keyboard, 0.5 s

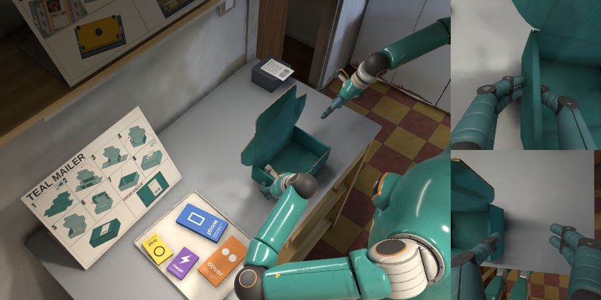R 355 1025 951, -37 92 9, 62 18 76, 79, tips 0 -49 145, 12 47 147, -12 47 147. L 130 1118 703, -31 80 52, 69 -19 70, 4, tips 0 12 145, 12 -8 146, -12 -10 146. Base. Camera 2008, -1 80 60, 100 1 0

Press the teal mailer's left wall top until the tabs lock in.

L> x4 B 8 7 0.0
